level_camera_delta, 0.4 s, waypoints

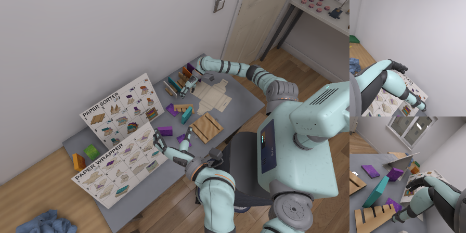R 83 943 631, -15 97 -21, -77 -24 -60, 70, tips 12 -2 105, 20 80 105, 5 81 105. L -1 513 212, -5 27 96, 100 -7 7, 81, tips 13 10 103, 18 -89 104, 3 -89 105. Base. Camera 1107, 1 89 45, 100 -1 0

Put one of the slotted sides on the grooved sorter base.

R495507495514452503499t500500500i500500500m500500500 L500500500 B500500500
